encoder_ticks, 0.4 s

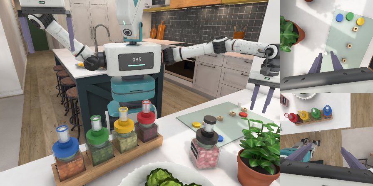R joints -5 136 35 80 -43 116 -162, 343 -377 409, 0 0 -100, 0 -100 0, 128. L joints 117 50 -122 57 -70 91 126, 545 468 132, 0 0 -100, -84 -55 0, 36. Torso joints 388. Base. Camera 1048 -243 500, -88 26 -39, 28 96 0
1985,3600,2445,2953,1554,3369,208,128,3380,2612,661,2701,1254,3081,3485,36,388,0,0,2048

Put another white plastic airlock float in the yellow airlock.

1986,3600,2445,2954,1554,3369,208,128,3331,2627,640,2695,1259,3019,3591,36,388,0,0,2048
